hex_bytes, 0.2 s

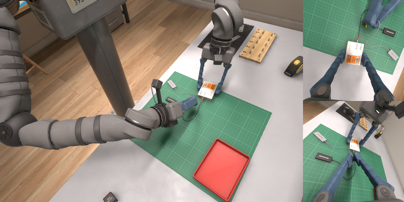R 80 548 382, 66 47 58, 71 -63 -30, 2. L 157 575 464, -14 95 -28, -89 0 45, 54. Camera 594, -10 81 58, 99 12 0

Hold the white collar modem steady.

800800800800800800FFF8017FC800800800800E0B
